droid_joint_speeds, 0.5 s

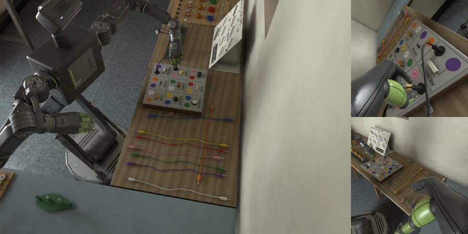R joints 72 74 -25 106 -52 97 -163, 323 -278 378, -31 38 -87, 77 64 0, 96, tips 15 -12 123, 21 106 124, 4 106 125, -13 107 122, -28 104 102. L joints 82 102 -94 103 125 -57 -88, 348 459 83, 22 7 -97, -34 94 0, 11, tips 15 -29 124, 16 -65 125, 6 -44 70, -10 -40 64, -21 -40 57. Torso joints 396. Base. Camera 931 -627 1247, -27 52 -81, 87 49 2

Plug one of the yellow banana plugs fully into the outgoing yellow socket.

[0.00, 0.00, 0.00, 0.00, 0.00, 0.00, 0.00, 0.00, 0.000, 0.000, 0.000, 0.000, 0.000, 0.000, 0.000, 0.000, 0.000, 0.000, 0.000, 0.000, 0.000, 0.000, 0.000, 0.05, -0.06, 0.39, 0.05, 0.00, -0.58, 0.51, 0.86, -0.002, -0.004, 0.000, 0.000, 0.002, 0.000, 0.000, 0.000, 0.006, 0.000, 0.000, 0.003, 0.001, 0.001, 0.004, 0.000, 0.000, 0.000, 0.000]
